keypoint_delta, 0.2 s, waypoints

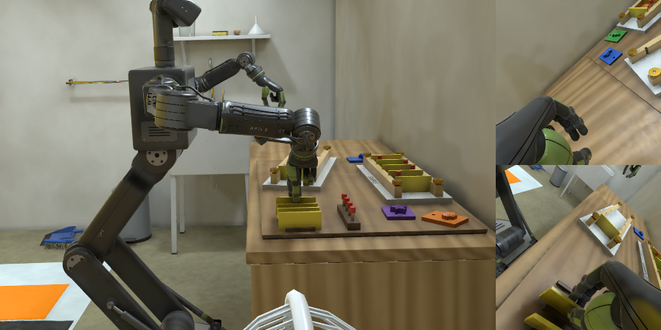R 110 382 1387, 0 100 -1, -1 1 100, 3, tips 15 39 125, 23 57 126, 6 56 126, -10 40 66, -21 39 59. L 93 260 2266, 0 100 0, -100 0 10, 16, tips 15 -31 124, 24 -62 125, 6 -62 125, -10 -40 66, -21 -39 59. Base. Camera 445, -1 21 98, 100 3 0

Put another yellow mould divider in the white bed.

R500482499500501505500501496t501513496i499494498m499494497r500500496l500500496 L500500501t500500500m500501500r500500500l500500500 B500500500
